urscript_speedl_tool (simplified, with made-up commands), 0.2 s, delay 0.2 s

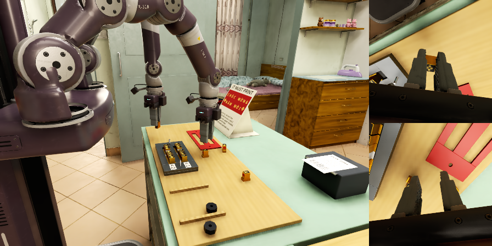R 83 306 726, -1 100 -1, 55 1 84, 32. L -123 286 849, -1 100 1, 37 0 93, 17. Base. Camera 375, 0 32 95, 100 0 0

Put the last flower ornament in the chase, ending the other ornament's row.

right: speedl(in_tool([-0.085, 0.023, 0.028, -0.03, 0.02, -0.55]), a=5)
right: rq_move(168)
left: speedl(in_tool([-0.200, -0.067, 0.003, 0.00, 0.00, 1.61]), a=5)
left: rq_move(255)
set_base([0.000, 0.000, 0.00])
